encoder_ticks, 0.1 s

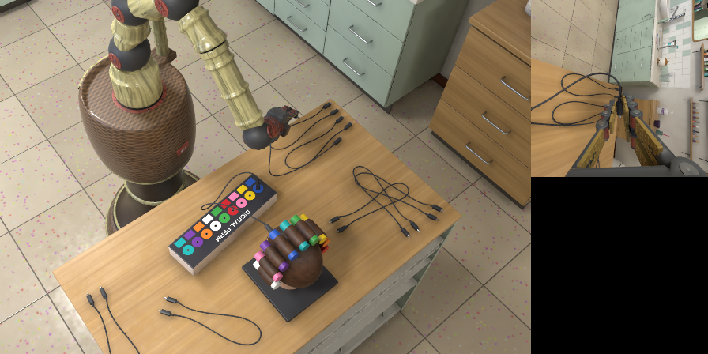R joints 5 17 28 100 59 70 -49, 520 180 1055, -13 82 -56, 1 57 82, 12. Torso joints 260. Base. Camera 1103 -831 2437, -30 46 -83, 82 58 2
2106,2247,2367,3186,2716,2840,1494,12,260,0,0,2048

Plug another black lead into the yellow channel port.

2210,2234,2409,3270,2838,2893,1556,0,262,0,0,2048
